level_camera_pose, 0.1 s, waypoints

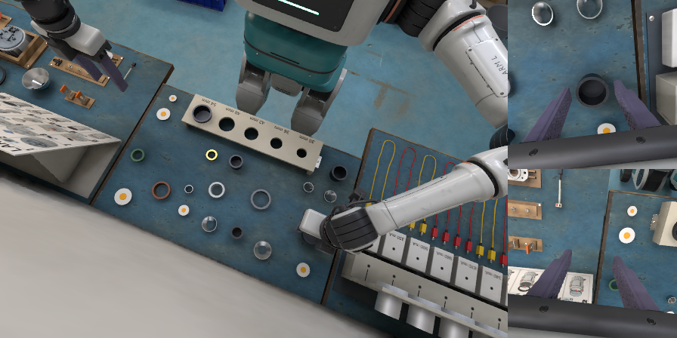R -351 558 397, 0 100 0, 91 0 -41, 67. L 184 683 19, 0 100 -1, 91 -1 -41, 71. Base. Camera 720, 3 96 28, 100 -4 0
R412639349500600500591500459067 L546671255500600499591499459071 B500500500

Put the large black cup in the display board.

L546671255500600500591500459047
